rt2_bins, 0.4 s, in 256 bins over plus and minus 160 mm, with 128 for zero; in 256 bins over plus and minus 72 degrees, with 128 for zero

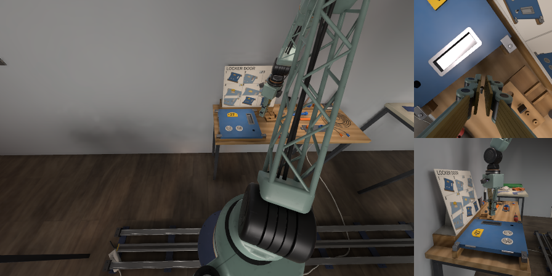R 558 -572 93, 0 0 -100, 29 -96 0, 8. Base. Camera 48 174 774, 56 -30 -77, -47 -88 0

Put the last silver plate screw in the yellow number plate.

0 134 129 129 129 126 81 255 128 128 128
